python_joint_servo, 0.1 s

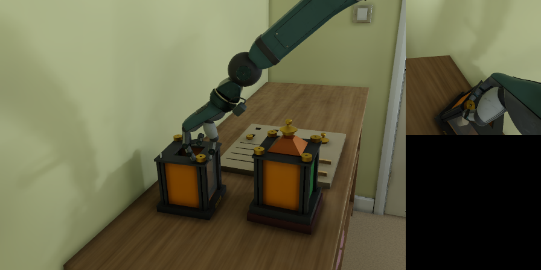R joints 32 44 86 14 -2, 631 -347 954, -2 -1 -100, 86 -51 -1, 12, tips 14 28 124, 16 65 126, 6 45 70. Torso joints 662. Base. Camera 910 433 1353, -32 -87 -38, -93 37 -6
arm.servo_j([0.567, 0.767, 1.503, 0.238, -0.037])
arm.gripper.move(0.012)
arm.move_thumb(0.014, 0.028, 0.124)
arm.move_index(0.016, 0.065, 0.126)
arm.move_middle(0.006, 0.045, 0.070)
torso.move(0.662)
base.move(0.000, 0.000, 0.000)

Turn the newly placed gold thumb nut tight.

arm.servo_j([0.566, 0.767, 1.503, 0.239, -0.037])
arm.gripper.move(0.015)
arm.move_thumb(0.009, 0.027, 0.124)
arm.move_index(0.021, 0.067, 0.126)
arm.move_middle(0.006, 0.044, 0.069)
